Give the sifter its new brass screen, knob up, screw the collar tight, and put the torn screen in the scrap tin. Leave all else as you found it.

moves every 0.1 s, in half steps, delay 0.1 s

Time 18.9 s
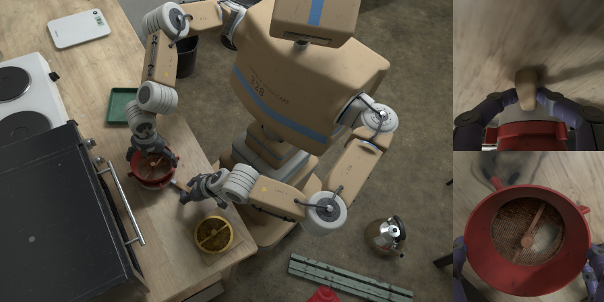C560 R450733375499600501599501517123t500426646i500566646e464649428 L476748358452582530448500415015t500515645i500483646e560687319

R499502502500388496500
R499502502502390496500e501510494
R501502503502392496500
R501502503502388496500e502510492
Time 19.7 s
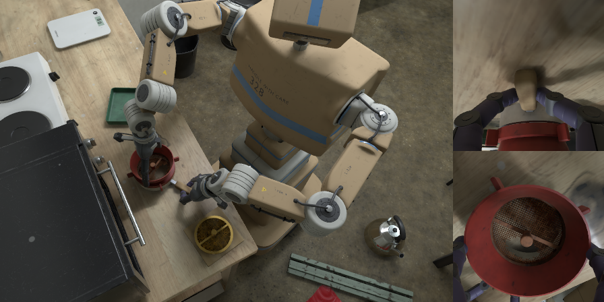C560 R449733374499600500492500600123t500426646i500566646e464649429 L476748358452583530448500415015t500515645i500483646e560687319

R503502504504390500500e508510488
R505502504504390502500e508508488
R505502504504390502500e508508488
R503500504503388504500
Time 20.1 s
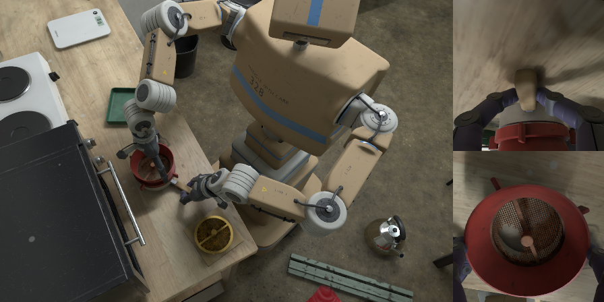C560 R449733374500600499424501564124t500426646i500566646e463648429 L476748358452583530448500415015t500515645i500483646e560687319

R503500504503398504500
R505500504505434504500
R503500504502474505500
R503502504
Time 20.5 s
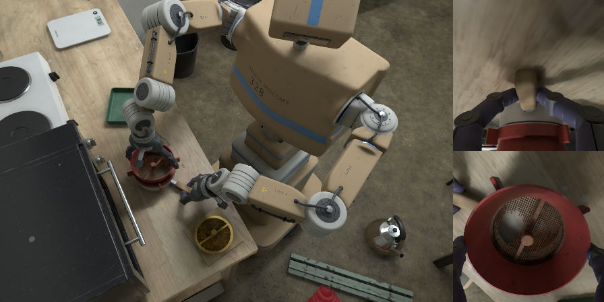C560 R449732374500600500401500512123t500426646i500566646e465646429 L476748358452583529448500415015t500515645i500483646e560687319

hold
hold
R501498503500500500500
hold
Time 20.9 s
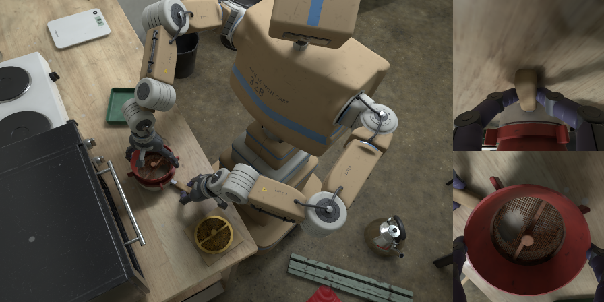C560 R449732374501600499401501512123t500426646i500566646e465646430 L476748358452583529448500415015t500515645i500483646e560687319

hold
hold
hold
R503500504500498504500t500524506i500467503
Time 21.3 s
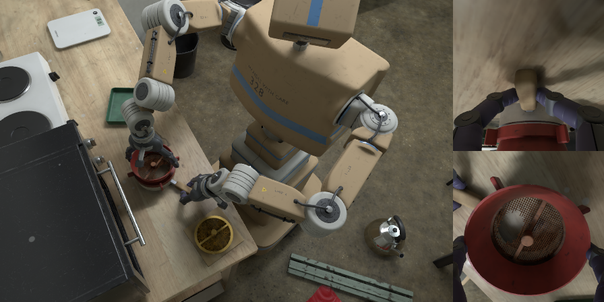C560 R449733374501600499401501512123t500426646i500566646e465646430 L476748358452583529448500415015t500515645i500483646e560687319

R503500504502496505500t500505502i500492502
R505500504504498506500t500499500i500501500
R503502504503508504500t500497499i500503501
R503500504501544503500t500495497i500507500
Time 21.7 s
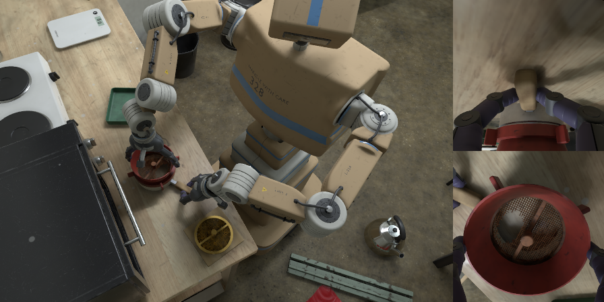C560 R450733374499600501401499513126t500423645i500571646e466647429 L476748358452583529448500415015t500515645i500483646e560687319

R501498503499582502500t500489493i500512496e490528489
R501498503499602502500t500493496
R502498505502608501500t500499500i500505497
R503498504502608501500t500504502
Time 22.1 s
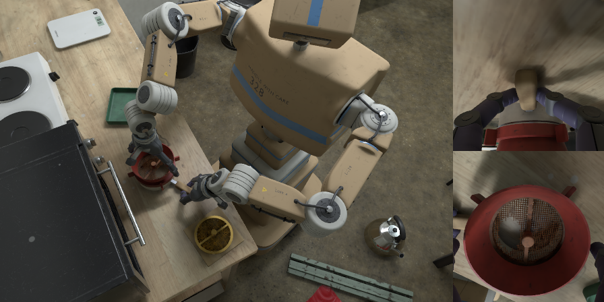C560 R450733374499600501423499564126t500414640i500581643e464651427 L476748358452583530448500415015t500515645i500483646e560687319

R503498504500608500500
R500498504500606500500e501512494
R500498504500606500500e504502495
R503498504500608500500e504502495
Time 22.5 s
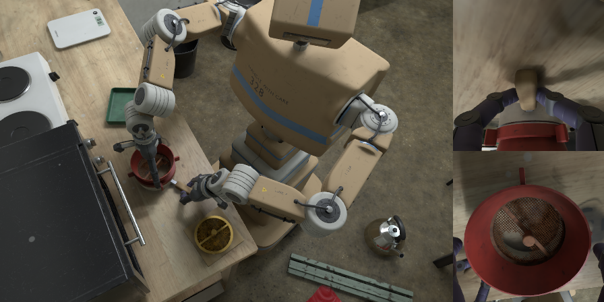C560 R449733374500600502490498599126t500418642i500581642e463653427 L476748358452583530448500415015t500515645i500483646e560687319

R503498504500608500500
R500498504500608500500e499506497
R502498505500608500500e498502499
R502498505500610500500e497500501
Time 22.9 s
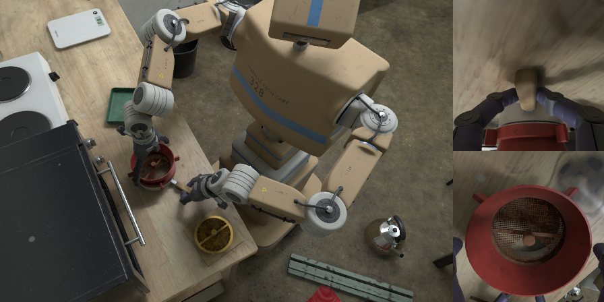C560 R449733374502600501570498572126t500419642i500581642e462653427 L476748358452583530448500415015t500515645i500483646e560687319

R503498504500608500500e498504499
R501498503500606500500e501502498
R503498504500608500500
R502498505500608500500e495506502
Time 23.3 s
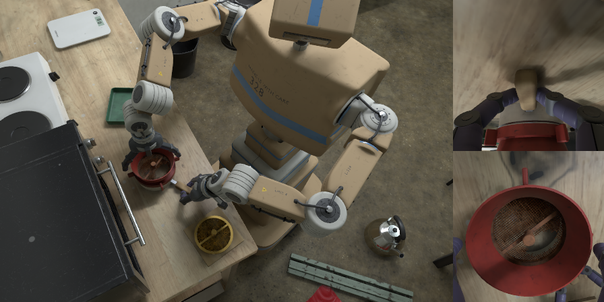C560 R450733374501600499600499502126t500419642i500581642e461653428 L476748358452583530448500415015t500515645i500483646e560687319

R502498505500606500500e499500502
R503498504500608500500e503498499
R503498504500608500500
R501498503500610500500e499506497
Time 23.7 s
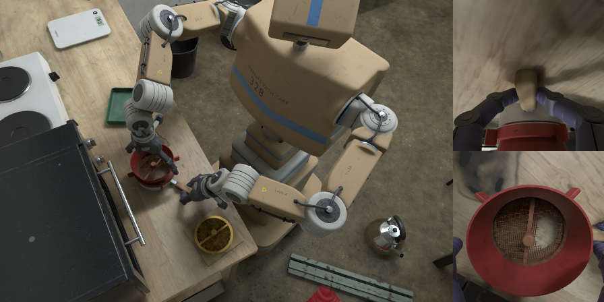C560 R450733374501600499579499439126t500419642i500581642e460653429 L476748358452583530448500415015t500515645i500483646e560687319

R501500503500598500500e504500497
R503496504500562500500
R503498504500524500500
hold
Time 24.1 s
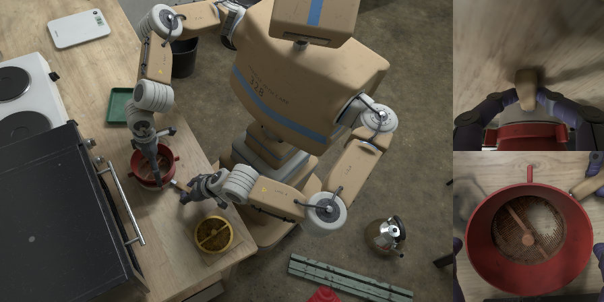C560 R450733374500600499533499406126t500419642i500581642e460653429 L476748358452583530448500415015t500515645i500483646e560687319

hold
Rt500505503i500496503
R503496504500498500500t500511504i500490504
Ri500489504
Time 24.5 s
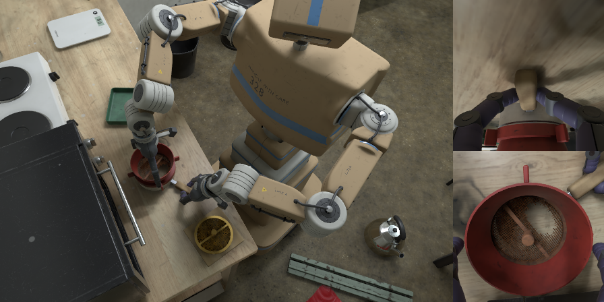C560 R450733374500600499534499406126t500426645i500575645e460653429 L476748358452583530448500415015t500515645i500483646e560687319

R505498504502500501500t500507502i500490502
Rt500501501i500490504
R504498502503494499500t500510503i500470506
R504498502500458500500t500524506i500451505
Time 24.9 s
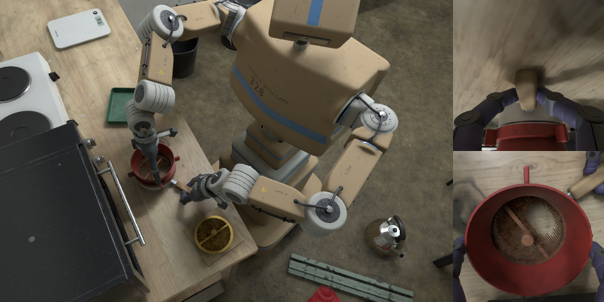C560 R450733374500600500535500406126t500427645i500571646e461653428 L476748358452583530448500415015t500515645i500483646e560687319

R503498504500420500500t500531506i500446502
R502498505500398500500t500537507i500446498
R502498505500394500500t500538507i500446498
R500498504500394500500t500536507 Lt500475487i500541474
